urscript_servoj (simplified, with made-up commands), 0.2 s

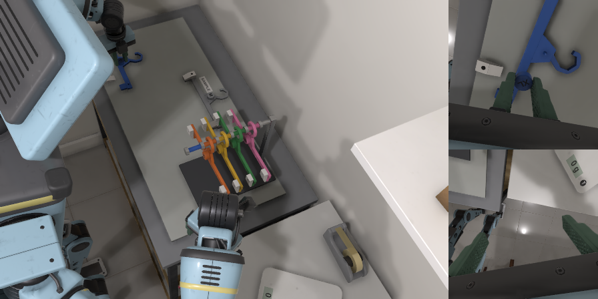R joints 91 64 -62 124 94 -106 34, 376 -301 1081, 0 1 -100, 42 -91 -1, 110. L joints 77 76 -86 94 81 -68 119, 406 499 853, 1 1 -100, 99 15 1, 24. Torso joints 487. Base. Camera 188 -583 2072, 28 43 -86, 90 -42 8
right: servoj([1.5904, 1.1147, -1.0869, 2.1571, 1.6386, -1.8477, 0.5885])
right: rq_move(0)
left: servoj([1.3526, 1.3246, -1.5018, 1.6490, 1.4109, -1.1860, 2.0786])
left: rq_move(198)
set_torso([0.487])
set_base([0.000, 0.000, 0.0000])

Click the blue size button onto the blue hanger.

right: servoj([1.5892, 1.1143, -1.0877, 2.1563, 1.6382, -1.8472, 0.5879])
left: servoj([1.3380, 1.3008, -1.4722, 1.5499, 1.4359, -1.1932, 2.3796])
left: rq_move(255)
